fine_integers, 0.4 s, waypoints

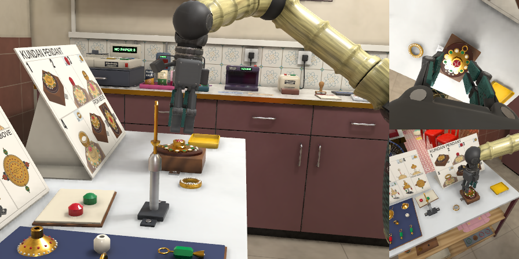R 698 7 956, 8 3 -100, 17 -99 -1, 56. Camera 642 962 1152, 2 -98 -21, -100 -3 4
69814,726,95617,-31088,-2583,-1236,5631

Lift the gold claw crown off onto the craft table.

70021,24,95426,-31229,-2601,-61,5631
